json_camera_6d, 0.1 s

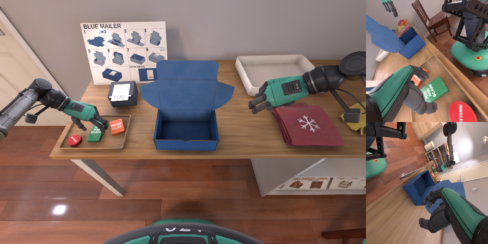R 259 -45 518, -6 24 97, -99 11 -9, 36, tips 15 21 124, 24 72 125, 6 72 125, -10 40 66, -21 39 60. L -374 29 667, -1 61 79, -100 -4 2, 67, tips 15 -5 124, 24 -88 125, 6 -88 125, -10 -40 67, -21 -39 59. Base. Head 0 49. Camera 585, 0 -61 -79
{"right": {"position": [0.259, -0.045, 0.518], "rotation": [0.128, 0.963, -0.236, -0.990, 0.110, -0.087], "gripper": 0.036, "thumb": [0.015, 0.021, 0.124], "index": [0.024, 0.072, 0.125], "middle": [0.006, 0.072, 0.125], "ring": [-0.010, 0.040, 0.066], "little": [-0.021, 0.039, 0.060]}, "left": {"position": [-0.374, 0.029, 0.667], "rotation": [-0.042, 0.789, -0.613, -0.999, -0.037, 0.021], "gripper": 0.067, "thumb": [0.015, -0.005, 0.124], "index": [0.024, -0.088, 0.125], "middle": [0.006, -0.088, 0.125], "ring": [-0.010, -0.040, 0.067], "little": [-0.021, -0.039, 0.059]}, "base": [0.000, 0.000, 0.000], "head": [0.000, 0.852]}

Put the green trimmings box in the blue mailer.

{"right": {"position": [0.259, -0.045, 0.518], "rotation": [0.128, 0.963, -0.235, -0.990, 0.110, -0.088], "gripper": 0.036, "thumb": [0.016, 0.021, 0.124], "index": [0.024, 0.073, 0.125], "middle": [0.006, 0.072, 0.124], "ring": [-0.010, 0.040, 0.067], "little": [-0.021, 0.039, 0.059]}, "left": {"position": [-0.374, 0.040, 0.681], "rotation": [-0.044, 0.791, -0.611, -0.999, -0.040, 0.020], "gripper": 0.067, "thumb": [0.015, -0.006, 0.124], "index": [0.024, -0.088, 0.125], "middle": [0.006, -0.088, 0.125], "ring": [-0.010, -0.040, 0.067], "little": [-0.021, -0.039, 0.059]}, "base": [0.000, 0.000, 0.000], "head": [-0.001, 0.849]}
